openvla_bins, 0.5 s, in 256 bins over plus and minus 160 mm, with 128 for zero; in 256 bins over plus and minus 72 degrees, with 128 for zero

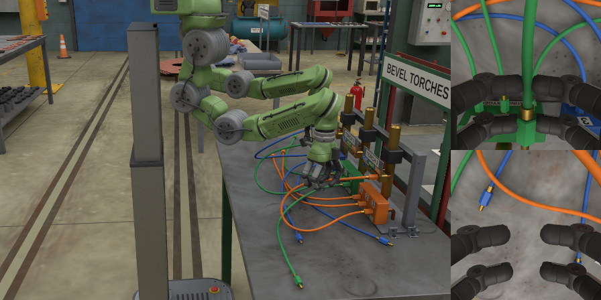R 284 111 1344, 2 94 33, 79 -22 58, 23, tips 19 -19 130, 18 19 130, -18 19 130, -18 -19 131. L 328 -14 1659, 2 93 38, -10 -37 92, 4, tips 19 11 129, 18 -9 130, -18 -12 128, -18 14 129. Base. Camera 738, 1 -93 -36

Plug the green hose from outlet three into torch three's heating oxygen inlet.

89 192 50 127 151 136 46 128 128 128 128 128 128 128 128 128 128 128 128 163 142 111 128 128 128 0 128 128 128 128 128 128 128 128 128 128 128 128 128 128 128
